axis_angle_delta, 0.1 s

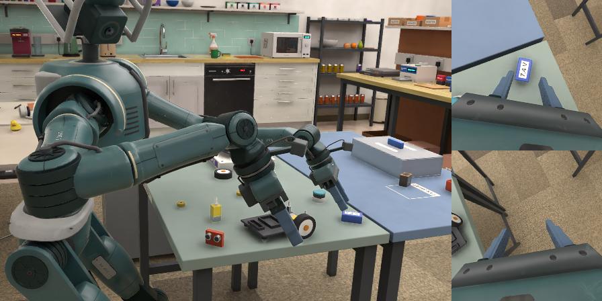R 459 -394 176, 51 1 -86, 2 -100 0, 76. L 695 34 55, 51 -19 -84, -34 -94 0, 52. Base. Camera 293 -1171 535, 6 96 -27, 100 -5 3

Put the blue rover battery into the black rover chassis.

right position: 0.0 0.0 0.0
left position: 0.8 0.4 -2.0
base: 0.0 0.0 0.0
